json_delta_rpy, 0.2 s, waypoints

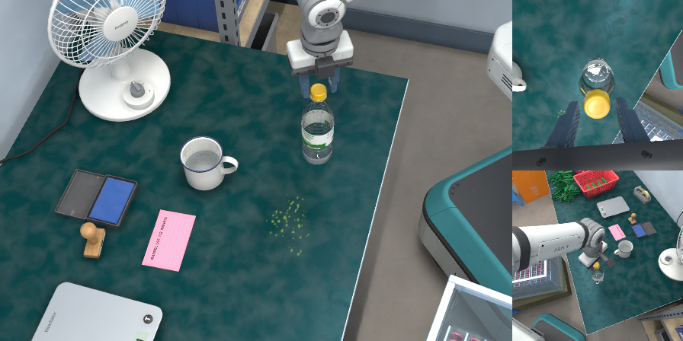R 194 578 223, 0 0 -100, -26 -96 0, 43. Camera -596 1060 1364, 50 -21 -84, -47 -88 -6

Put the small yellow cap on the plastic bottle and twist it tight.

{"arm": {"position": {"x": 0.8, "y": -0.2, "z": 10.8}, "rotation": {"roll": 0.2, "pitch": 0.3, "yaw": 0.3}, "grip": 0.16}}
